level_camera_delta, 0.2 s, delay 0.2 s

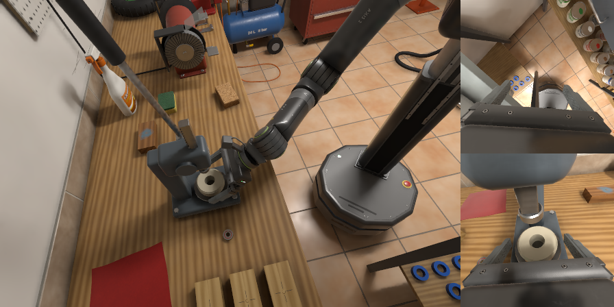R -121 577 283, -80 58 -17, -20 1 98, 110. L 496 538 -90, 0 100 0, -84 0 55, 110. Camera 640, -9 84 54, 99 11 0

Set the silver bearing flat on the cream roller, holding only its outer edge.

R547477497500499500500 L500500500500500500500
